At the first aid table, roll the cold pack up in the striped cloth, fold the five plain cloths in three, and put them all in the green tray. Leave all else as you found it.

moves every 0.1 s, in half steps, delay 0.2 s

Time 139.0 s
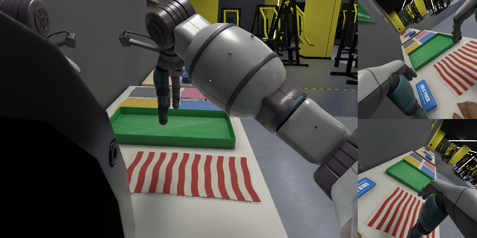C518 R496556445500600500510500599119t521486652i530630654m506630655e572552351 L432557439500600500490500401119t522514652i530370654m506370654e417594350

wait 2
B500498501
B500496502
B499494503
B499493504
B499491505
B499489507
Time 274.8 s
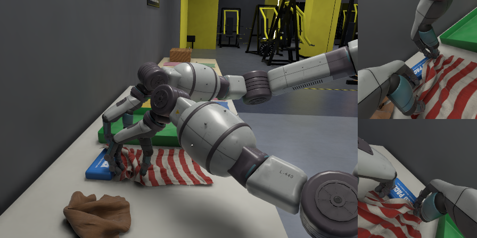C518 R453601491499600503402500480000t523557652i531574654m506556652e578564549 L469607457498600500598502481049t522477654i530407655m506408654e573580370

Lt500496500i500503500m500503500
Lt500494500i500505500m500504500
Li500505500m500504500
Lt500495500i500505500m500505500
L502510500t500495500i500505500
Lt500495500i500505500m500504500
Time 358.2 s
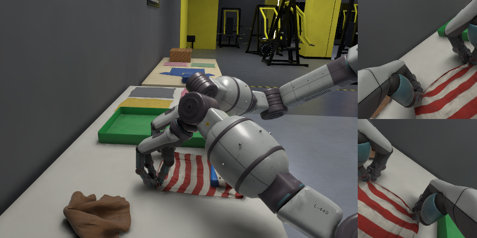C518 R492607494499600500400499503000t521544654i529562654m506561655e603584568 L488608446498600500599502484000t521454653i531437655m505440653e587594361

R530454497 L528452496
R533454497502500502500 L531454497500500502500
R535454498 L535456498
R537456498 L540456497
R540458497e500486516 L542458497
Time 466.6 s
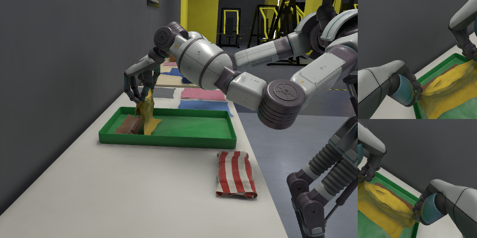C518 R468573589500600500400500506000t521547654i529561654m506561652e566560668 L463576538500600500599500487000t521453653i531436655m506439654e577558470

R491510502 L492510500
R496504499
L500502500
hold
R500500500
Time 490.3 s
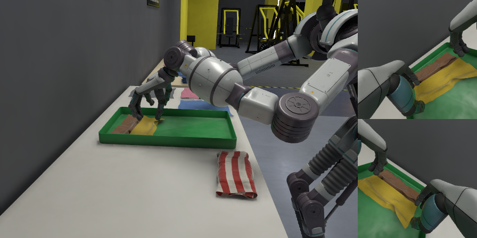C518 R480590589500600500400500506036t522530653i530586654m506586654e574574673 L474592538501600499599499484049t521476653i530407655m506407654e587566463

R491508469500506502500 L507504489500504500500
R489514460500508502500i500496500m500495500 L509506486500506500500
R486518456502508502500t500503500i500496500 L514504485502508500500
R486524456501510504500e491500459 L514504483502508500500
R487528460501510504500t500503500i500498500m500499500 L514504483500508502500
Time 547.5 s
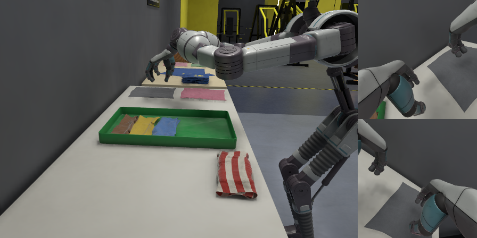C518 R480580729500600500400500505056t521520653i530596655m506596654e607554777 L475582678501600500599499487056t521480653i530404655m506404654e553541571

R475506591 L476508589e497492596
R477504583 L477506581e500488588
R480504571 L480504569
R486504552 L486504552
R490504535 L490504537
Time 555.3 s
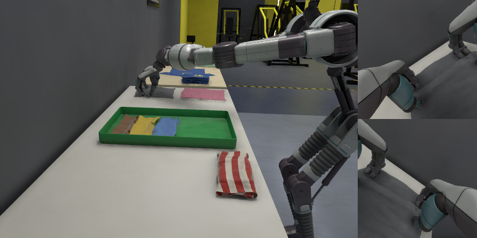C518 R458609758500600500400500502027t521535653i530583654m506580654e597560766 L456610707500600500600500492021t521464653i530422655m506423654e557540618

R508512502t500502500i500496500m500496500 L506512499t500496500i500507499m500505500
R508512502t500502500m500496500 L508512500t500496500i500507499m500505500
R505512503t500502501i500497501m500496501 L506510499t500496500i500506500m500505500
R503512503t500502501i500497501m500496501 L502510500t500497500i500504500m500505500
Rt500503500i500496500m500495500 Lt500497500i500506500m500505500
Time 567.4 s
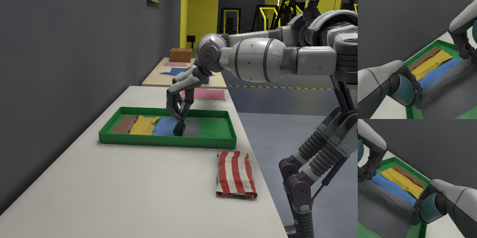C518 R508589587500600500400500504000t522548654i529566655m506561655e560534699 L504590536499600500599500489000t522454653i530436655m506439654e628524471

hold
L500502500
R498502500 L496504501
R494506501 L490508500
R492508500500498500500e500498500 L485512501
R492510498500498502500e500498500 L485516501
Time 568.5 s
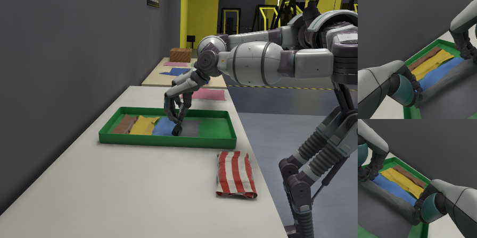C518 R508591586496600499400496503000t522548654i529566655m506561655e560535699 L503594536496600500599504489000t522454653i530436655m506439654e628525471

R525510498501500513500 L525510498501500513500
R523514497501500513500 L523514497501500513500
R523518497502500511500e500504498 L523514497502500511500
R523518499502500511500e500504498 L523516499502500511500
R523518497500500510500e501506496 L521516497501500513500
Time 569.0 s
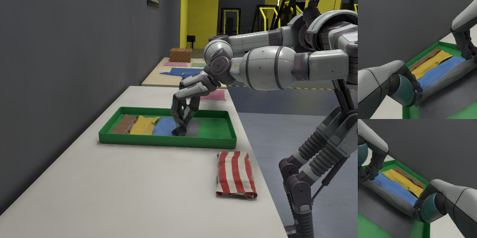C518 R514594586485599500401485503000t522548654i529566655m506561655e560537700 L509596535485599501598515489000t522454653i530436655m506439654e637524468

R523520499499500512500 L521518499501500513500
R523522499501500513500 L521518499501500513500
R523524499501500513500 L521520499501500513500
R521522499501500513500 L519522498502500511500
R518522500501500513500 L517524498502500511500
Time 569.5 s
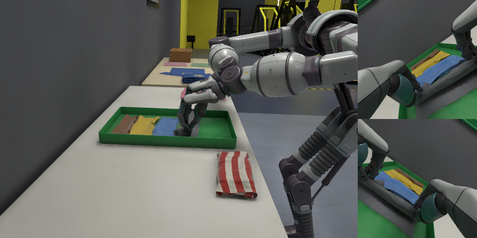C518 R519599585474597501403474503000t522548654i529566655m506561655e561540699 L514601535474597502596526489000t522454653i530436655m506439654e644523466

R515522499500500510500 L515522499501500513500
R513524499500500510500 L515520499502500511500
R510518500500500508500e502508492 L510516500502500509500
R508514500501500506500e499502494 L506514499501500506500
R504508499501500506500 L504510499501502506500
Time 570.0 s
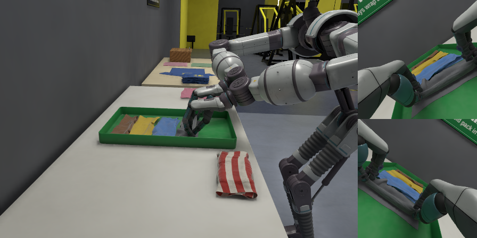C518 R523605585464593501407464503000t522548654i529566655m506561655e561544697 L517606535465594504593535490000t522454653i530436655m506439654e647523465

R502508500
R500502500
hold
hold
hold
R504498499t501521493i500487495m500494497 L504500499t502482494i499513495m500504498
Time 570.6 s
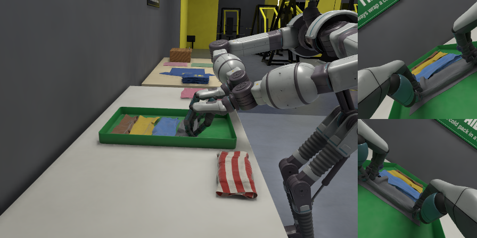C518 R523606585462593501407462503000t522548654i529566655m506561655e561544697 L518607535463593504592537489000t522454653i530436655m506439654e648523465

R508498500t501511496i500495498m500502499 L508498500t501491497i499504498m499497500
R510498500t500495498i500509499m500513500 L511496498t500505499i500490500m499487500
R510498500t499486499i500518501m500519500 L508496500t500512500i500483500m500480501
R509496498t499484499i500518500m500517500 L508498500t500515501i500482501m500482501
R509496498t499489500i500509499m500510500 L510498500t500510501i500488500
R511496498t500496500i500501499 L511498498t500503500i500496499m500497500
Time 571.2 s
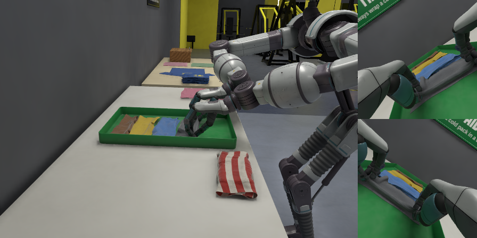C518 R525606585462593501407462503016t521540653i529578655m506576654e562545697 L520606534463593504592537489016t522461653i530425655m506424654e650522465

R510498500 L509496498i500500499
R510498500 L509498498
R508500500 L510498500
R509500498e499496496 L510500500
R509498498e499494496 L508500500
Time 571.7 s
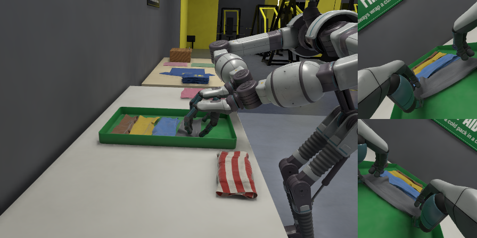C518 R528605585462593501407462503029t521533653i530582655m506582654e562545696 L522606534463593504592537489028t522466653i530418654m506417655e652521464

R506498499 L506500499
hold
hold
hold
R502492498498500498500 L502492500498498498500
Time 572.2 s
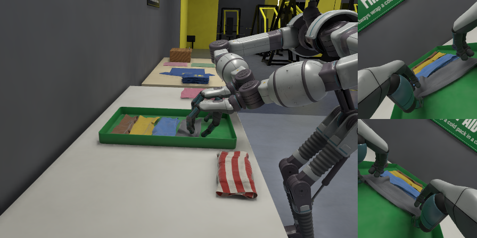C518 R529605585462593501407462503029t521533653i530582655m506582654e561544696 L524606534463593504592537489028t522466653i530418654m506417655e653520464

R504484499499500496500 L504484499499498496500
R508474500500502492500 L508474500500500492500
R508468500501502488500 L508470500498500489500
R504464499499500485500e497482503 L506466501497500485500
R500466500500500484500e496478507 L504466501498500483500
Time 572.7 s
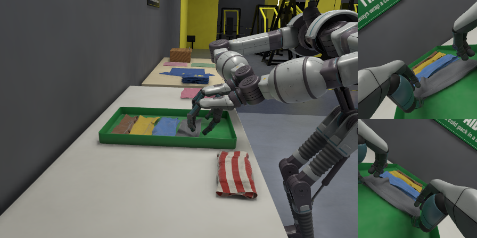C518 R531599584469595501405469504029t521533653i530582655m506582654e561543696 L525600534469595503594531490028t522466653i530418654m506418655e654519464

R497468503500502482500e496482507 L502468502498502481500
R497470503501502480500e498488508 L500470502499502479500
R495472503501500480500e498488510 L499472504499502479500
R495474505498500481500 L499474504498502481500
R499482506498500481500 L497480503498502483500
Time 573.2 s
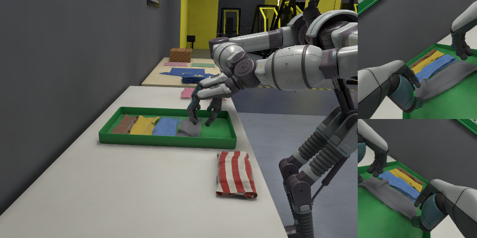C518 R531592585483599501401483504029t521533653i530582655m506582654e561539698 L526593534484599502598516488028t522466653i530418654m506418655e652518464

R499484506500500484500 L498484502498502483500
R497490503501502488500 L498490502499502487500
R498494502500502492500 L500496502500500492500
R500498500 L500500500499500496500
hold
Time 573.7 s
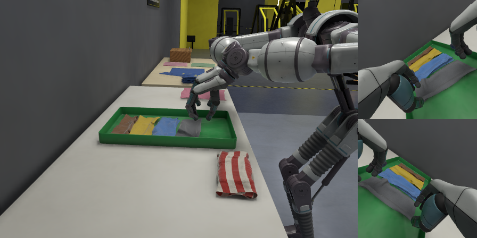C518 R531589586497600500400497505029t521533653i530582655m506582654e561538700 L527590535496600501599504487028t522466653i530418654m506418655e648519465

hold
hold
R501498513t500497500i500504500m500504500 L501498515t500504500i500496500m500496500
R502494529t500493500i500507500m500507500 L501494531t500507500i500493500m500493500
R502490552t500490500i500510500m500510500e505490550 L502488552t500510500i500490500m500490500
R504486571t500490500i500509500m500510500e508484565 L505484567t500510500i500491500m500491500
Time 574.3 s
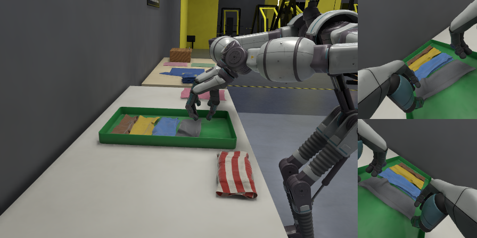C518 R532588588497600500400497505035t521531653i530586655m506586654e561538703 L527589538497600500599503487035t521470653i530414655m506414655e646520465

R505484585500500498500e514486583 L507482586500500498500i500494500m500494500e450510513
R507484594m500503500e520490593 L507482594
R506482598i500501500e525492598 L506482598t500501500
R506484598500500498500e529490597 L508486598498500498500
R506484598e533486596 L508484598
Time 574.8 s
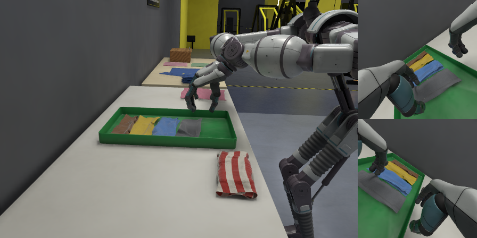C518 R533584610497600500400497505054t521521653i530595655m506595654e565535724 L528585559497600500599503487054t521479653i530405655m506405655e634524469

R506484598e538486595 L508484598
R508488598501500496500e542488594 L508488598500500498500
R508488598e547486591 L508488598
R508490598e553488592 L508490598500500498500
R506490598e560490590 L508490598
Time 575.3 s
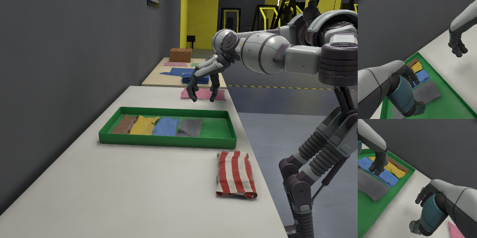C518 R535580635499600500400499505054t521521653i530595655m506595654e576532749 L531581584499600500599501487054t521479653i530405655m506405655e613530478

R506494598e564490588 L508494598
R508496598500500498500e569488585 L508494598500500498500
R510500599e573492582 L510500599
R508496598e578490579 L508498598
R508500598e583490576 L510502599
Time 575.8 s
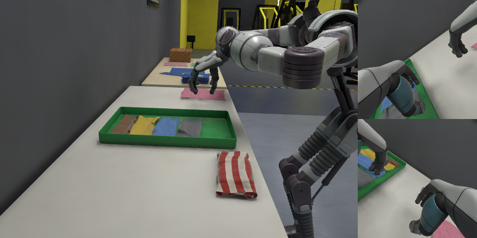C518 R538579661499600500400499505054t521521653i530595655m506595654e593530772 L533579610500600501599500487054t521479653i530405655m506405655e591534494

R508500598e586492571 L508500598
R510500599e591488568 L510498599
R510502599e592488562 L510502599
R508500598e595486559 L510500599
R508502598e597488553 L510502599
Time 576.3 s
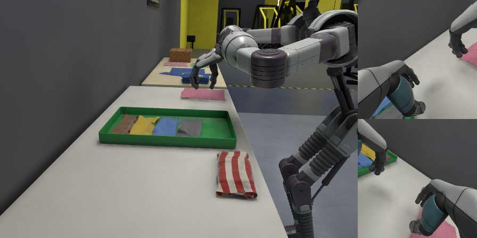C518 R540579684499600500400499505054t521521653i530595655m506595654e616527790 L536580633500600500599500487054t521479653i530405655m506405655e572539516

R510502599e598488547 L508502598e449506599
R510502599e597486543 L511502597e454504600
R510502599 L511500597e458504601
R510502599 L510502599e464506603
R510504599 L508504598e470506602
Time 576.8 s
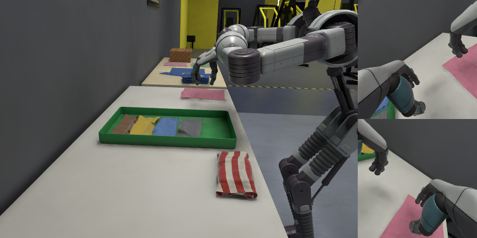C518 R543579712500600500400500505054t521521653i530595655m506595654e641523802 L539580661500600500599500487054t521479653i530405655m506405655e559540542

R508502600 L508504598e475504601
R510506599 L511506597e479506602
R508504598 L511506597e484504599
R508504590 L510504589e490502590
R509504578 L509504576e494502579
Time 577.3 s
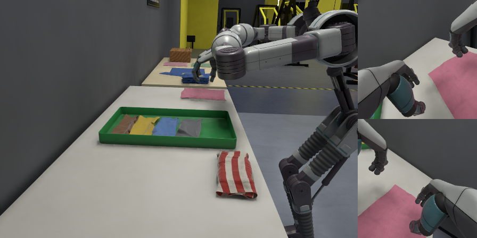C518 R546580737500600500400500505054t521521653i530595655m506595654e664520807 L541581686500600500599500487054t521479653i530405655m506405655e553542568

R507506557 L505504557e498504561
R503504540 L503504540e499502541
R500500518 L502502519
R501500506 L501502506
hold
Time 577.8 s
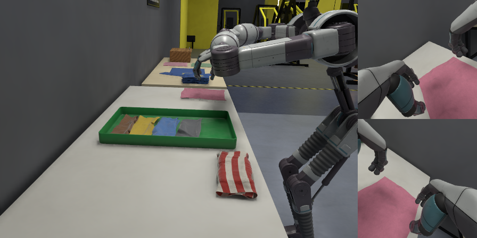C518 R548581751500600500400500505054t521521653i530595655m506595654e674518808 L543582700500600500599500487054t521479653i530405655m506405655e552542582

hold
R494506501 L492506500
R485514503500502500500 L483512502
R474524504 L470522503
R466530505500502498500 L464530506
